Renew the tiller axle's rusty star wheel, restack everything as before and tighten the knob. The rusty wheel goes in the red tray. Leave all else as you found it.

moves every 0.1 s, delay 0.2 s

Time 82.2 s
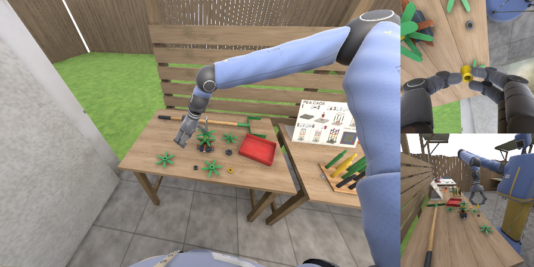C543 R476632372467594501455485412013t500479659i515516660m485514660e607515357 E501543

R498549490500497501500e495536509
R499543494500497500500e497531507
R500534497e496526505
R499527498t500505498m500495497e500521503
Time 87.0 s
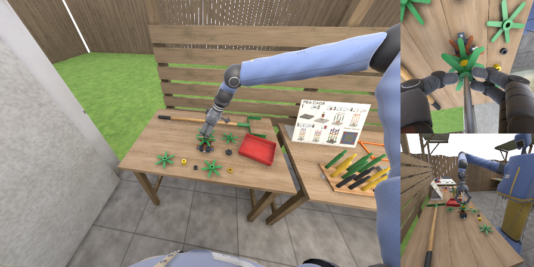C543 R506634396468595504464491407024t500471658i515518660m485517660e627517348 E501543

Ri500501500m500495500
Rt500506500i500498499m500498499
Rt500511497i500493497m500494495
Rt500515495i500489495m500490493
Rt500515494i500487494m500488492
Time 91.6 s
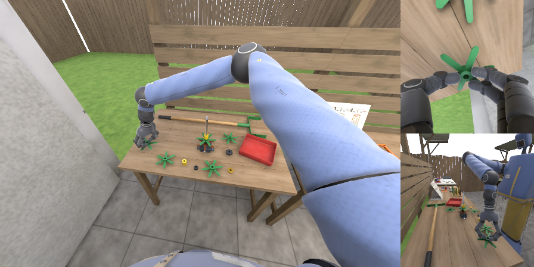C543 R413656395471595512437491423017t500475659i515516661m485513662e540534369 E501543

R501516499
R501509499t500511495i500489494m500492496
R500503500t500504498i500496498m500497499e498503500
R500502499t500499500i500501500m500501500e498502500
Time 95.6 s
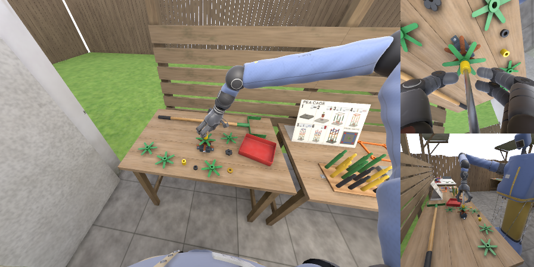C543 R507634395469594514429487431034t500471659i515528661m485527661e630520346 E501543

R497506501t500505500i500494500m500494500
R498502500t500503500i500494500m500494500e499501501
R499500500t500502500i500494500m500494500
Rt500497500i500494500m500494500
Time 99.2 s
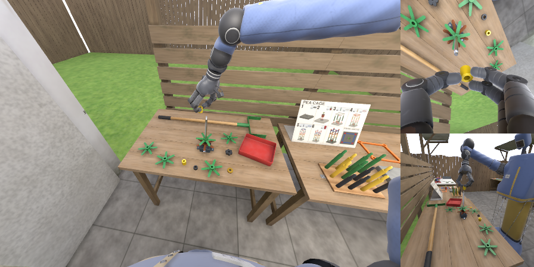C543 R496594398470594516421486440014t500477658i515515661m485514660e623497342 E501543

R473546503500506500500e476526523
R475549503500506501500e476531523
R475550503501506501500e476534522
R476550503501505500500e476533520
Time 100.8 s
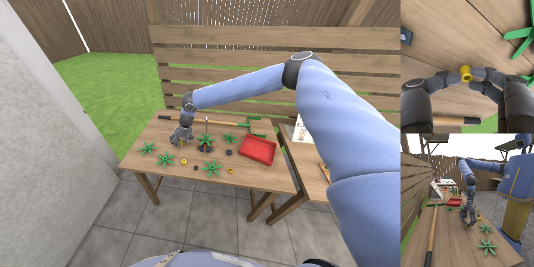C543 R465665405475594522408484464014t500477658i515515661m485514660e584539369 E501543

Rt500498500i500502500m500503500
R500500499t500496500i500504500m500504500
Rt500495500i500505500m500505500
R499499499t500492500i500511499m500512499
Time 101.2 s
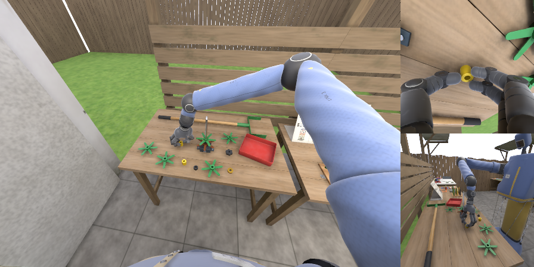C543 R465665405475594522408484464017t500476659i515517661m485515660e584540369 E501543

Rt500497500m500511500
Rm500508500
R499498499t500499500i500505500m500506500
R499492499m500503500
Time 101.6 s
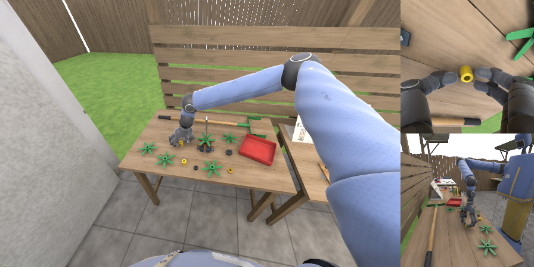C543 R465666405475594522408484464033t500470658i515526660m485526660e584540369 E501543

R500485498
R500473495501499500500
R501464490501498500500e509477495
R506460477501496499500e512471493
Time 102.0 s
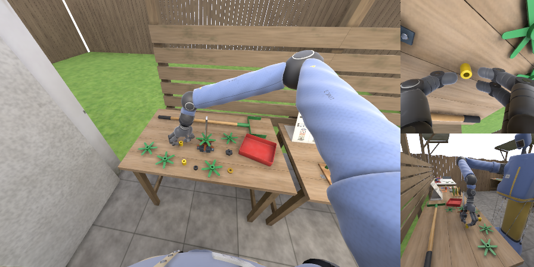C543 R466662404475594522408484464038t500469658i515530660m485529660e585539368 E501543

R511462465500495499500e517473491
R518468458500495499500e524477489
R525475457500496499500e527482488
R533480460500495499500e535485485
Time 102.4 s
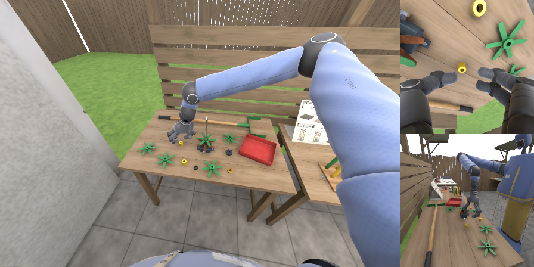C543 R468647396474594522410485459038t500469658i515530660m485529660e590527365 E501543

R540484467500494498500e542489483
R547489480500494498500e549492479
R550491493500494498500
R547495508500494498500
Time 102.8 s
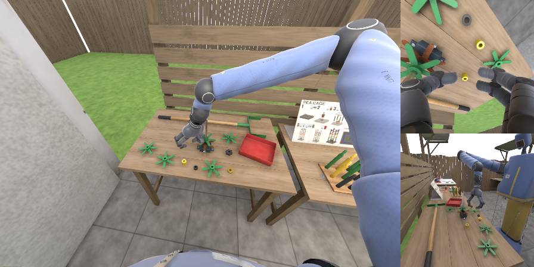C543 R484638379474594522414488451038t500469658i515530660m485529660e605520359 E501543

R539498519500495499500
R528502525500495499500e525505487
R519504527501495498500
R509508526501495498500
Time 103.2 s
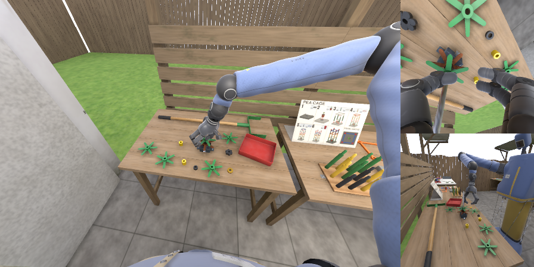C543 R503637383474594520418489444038t500469658i515530660m485529660e624519350 E501543

R504514522501495499500
R500517516501497499500
R497517508
R496512503501499500500
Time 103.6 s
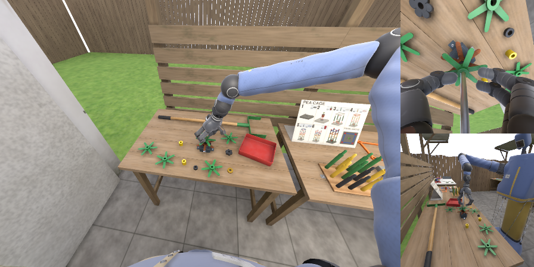C543 R507641394474595519422491438038t500469658i515530660m485529660e627522349 E501543

R497507501t500506500i500496500m500496500
Ri500495500m500495500
R499500499500501500500t500506500i500495500m500495500
Rt500498500i500495500m500495500
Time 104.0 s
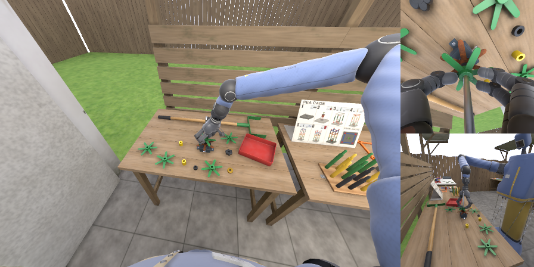C543 R506646396474595519423492437034t500471658i515528660m485528660e625526351 E501543

Ri500495500m500495500
Ri500495500m500495500
Ri500495500m500495500
Ri500495500m500495500
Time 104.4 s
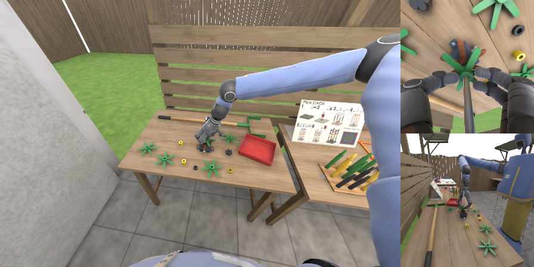C543 R506646396474595519422491438028t500472658i515522660m485522660e625526351 E501543

Ri500495500m500495500
Ri500495500m500495500
Ri500495501m500495500
Ri500501500m500495500
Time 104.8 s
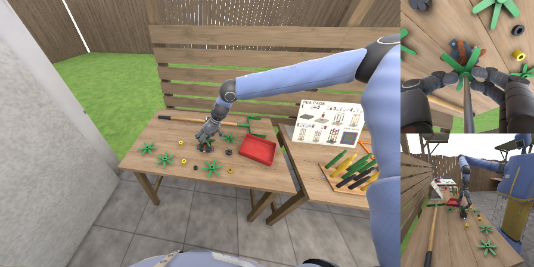C543 R506646396474595519422491438023t500471658i515517660m485517660e625526351 E501543

Rm500498500
Rt500509498i500496498m500497498
Rt500513496i500492496m500492495
Rt500517494i500488495m500489493
Rt500515494i500488494m500488492
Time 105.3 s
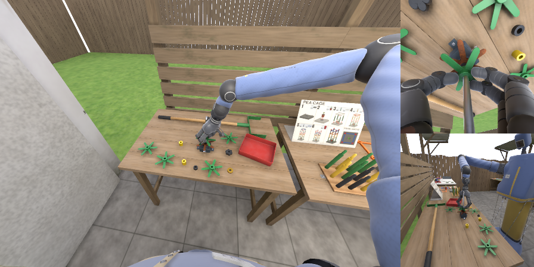C543 R506646396474595519422491438020t500473658i515516660m485514661e625526351 E501543

Rt500516493i500486493m500486492
R499497499e500496499
R499492499e501494498
R499484499t500513494i500487494m500487492
R499477499t500512495i500488495m500488493
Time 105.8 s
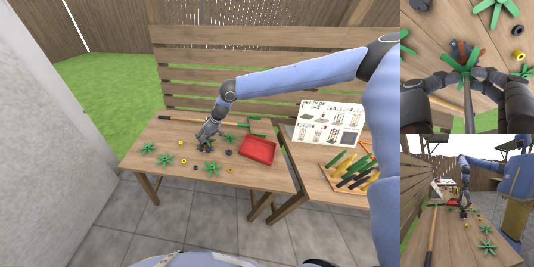C543 R506646396474595519422491438018t500474659i515517660m485515661e625525351 E501543

R499473499t500511495
R499472499t500513494i500488493m500487492
R499471499t500514494i500487493m500486492e501484494
R498471499t500515493i500486492m500486491e500483494
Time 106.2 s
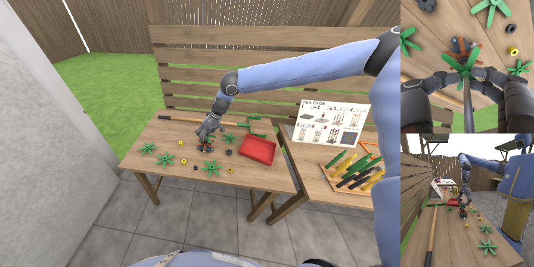C543 R506638396474594520422491438018t500474659i515516661m485514661e626521349 E501543

R498471499e501484494
R499472499m500487492
R499471499
R499472499
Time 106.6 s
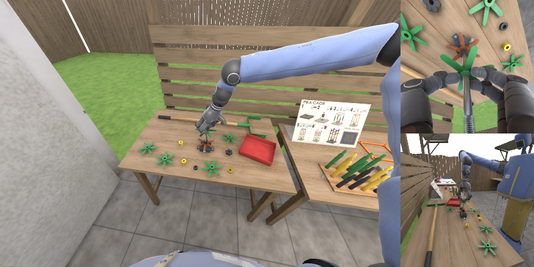C543 R506625396474595520422491438017t500474659i515516661m485513661e626513347 E501543

R498472499
R499472499e500485493
R499472499
R499471499
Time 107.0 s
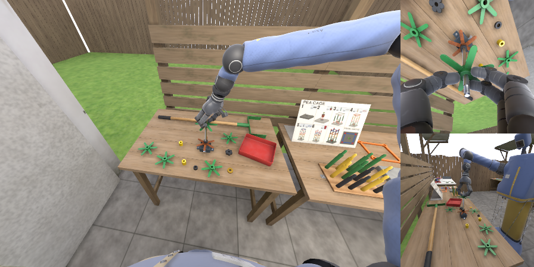C543 R506614396474594520422491438017t500474659i515516661m485512661e627508344 E501543

R499471499
R499472499
R498473499e499486494
R496473500500499499500
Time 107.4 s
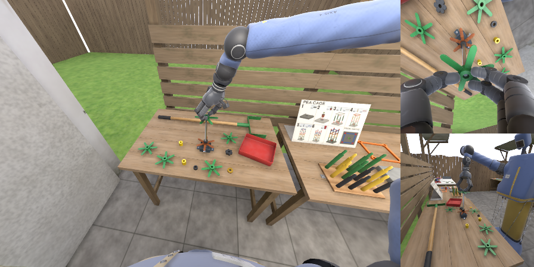C543 R506602395474594520422491438017t500474659i515516661m485513661e627501341 E501543

R488477504500498499500
R478486508500497500500
R467501513500496500500
R460515516500496500500e466509523
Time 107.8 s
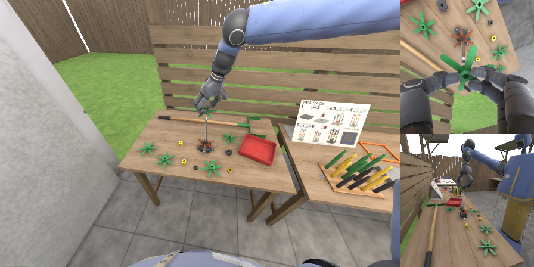C543 R504594396474595519423492437017t500474659i515516661m485512661e625495340 E501543

R458529516500496500500e464515526
R461535515500496500500e465521526
R464539513501497501500e468526525
R465541513501497501500e469528523
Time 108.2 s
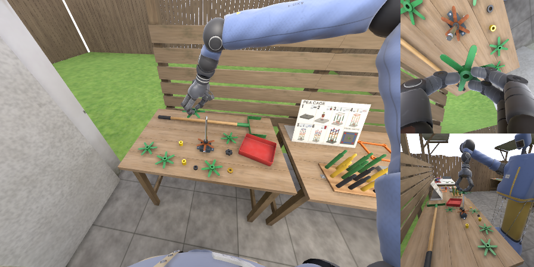C543 R489599403473595517427491432017t500474659i515516661m485513661e611497348 E501543

R466542513e469528522
R466542513501498501500e468530521
R466542513501497501500e467530519
R466542513
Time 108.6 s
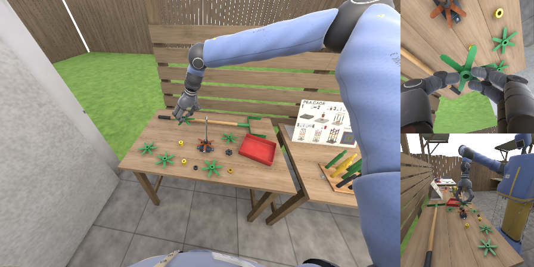C543 R472619410472595515430491429017t500475659i515516661m485513661e596508358 E501543

R466541513501498500500
R465541514501498500500
R466542514501497500500e463534513
R468544512501497501500e464534511
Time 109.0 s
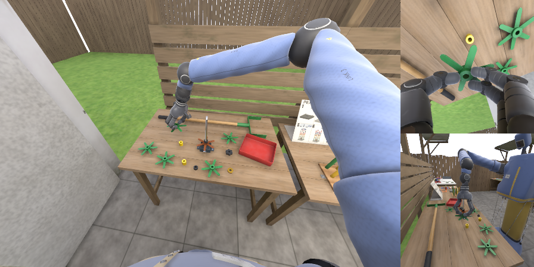C543 R458637416471595514433491426017t500475659i515516661m485512661e581519365 E501543

R475542509501498501500e472531508
R485539506501498501500e480530506
R493533502e489526504
R498527500
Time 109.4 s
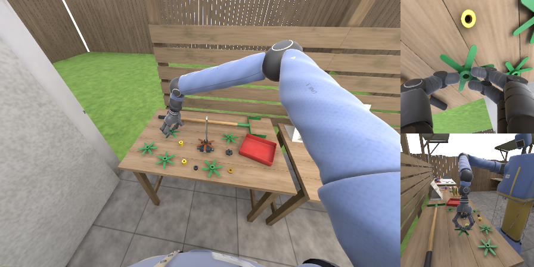C543 R446656421470595513436490424017t500475659i515516661m485513661e566532370 E501543

R500517499
R500509499t500511495i500489494m500491495
R500504499t500504498i500496498m500497498
Rt500499500i500501500m500501500
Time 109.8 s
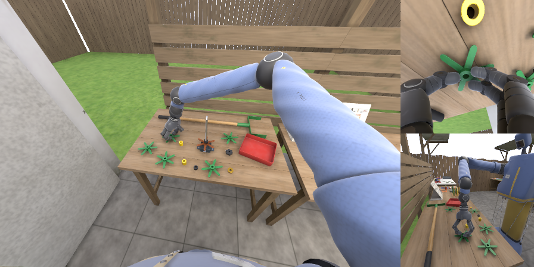C543 R445666421470594513437490423017t500475659i515516661m485513661e563540371 E501543

Rt500498500i500502500m500502500
Rt500496500i500504500m500504500
Rt500495501i500505501m500505500
Rt500489500i500515500m500513498
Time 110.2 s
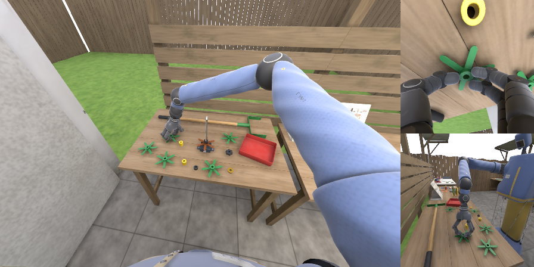C543 R445666422470594513437490423019t500474659i515517660m485513661e563541371 E501543

Rt500489500i500516500m500515499
Rt500490500i500516499m500512499
R499499499t500495501i500511500m500506500
R499493499t500504501i500501501
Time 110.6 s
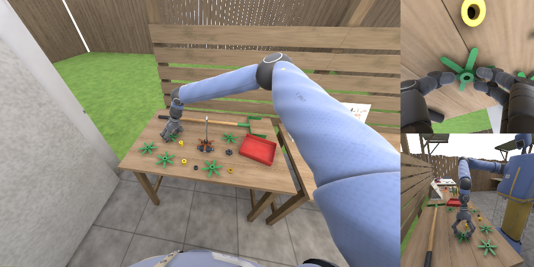C543 R445666421470594513437490423042t500463658i515529660m485526660e563541371 E501543

R500486498t500506500i500496501
R502477494t500507500i500494501
R506472486500499500500i500496500
R513472473500498500500t500502500i500499500e520480496
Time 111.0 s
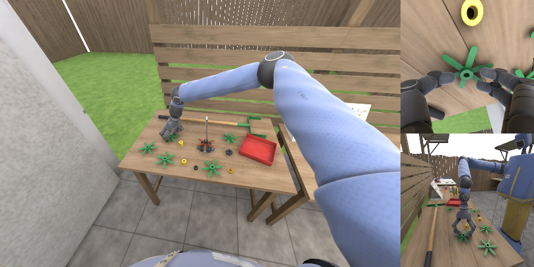C543 R446663421470594513437490423043t500465659i515533660m485530660e564540371 E501543

R521477461499497500500t500502500i500499500e530480494
R526483454t500501500e535485493
R530487452499498500500t500503500i500497500m500498500e539489492
R531490453t500502499i500498499e537493492
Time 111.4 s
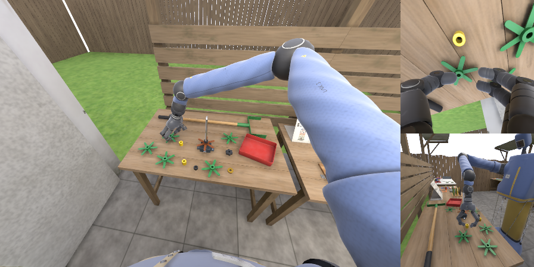C543 R451654411469594513438490422039t500468659i515530660m485530660e573531369 E501543

R533492453499498500500t500502500i500498500e538493490
R535494455499498500500t500502499i500498499m500498499
R538494457499498499500t500501500i500499500m500499500
R541493460498498499500t500501499i500498499m500498499
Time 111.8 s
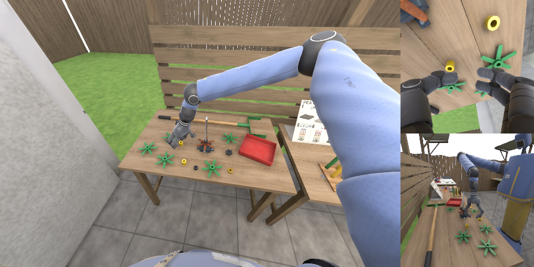C543 R466649389468594512441490420035t500470658i515528660m485528660e590526365 E501543

R543493463498497500500t500499500i500500501m500500501e546495482
R547493471499497500500t500500501e550495478
R550492480499497500500t500500501e552496474
R549491496498497500500e550498473
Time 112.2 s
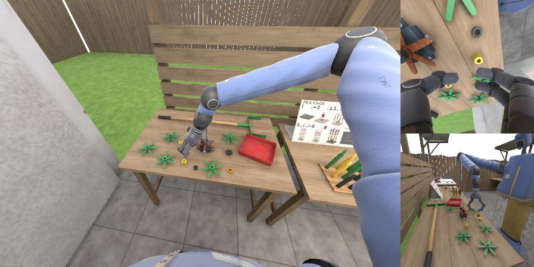C543 R484646373468594510443490418033t500471658i515527660m485527660e608524359 E501543

R544490513498497500500e543499475
R535492528499496499500e529499482
R525495536499496499500e517500489
R514498538499497500500e505502497
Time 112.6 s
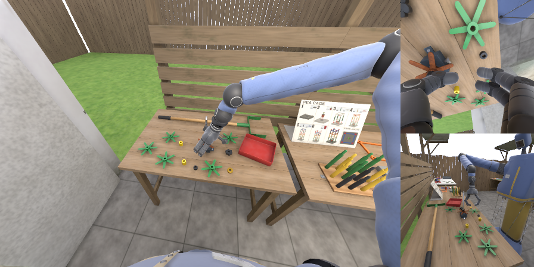C543 R504643374467594508447488416033t500471659i515528661m485527660e628522348 E501543

R506502535499497500500e497504503
R499507530500497500500
R495513525500497500500
R493517517
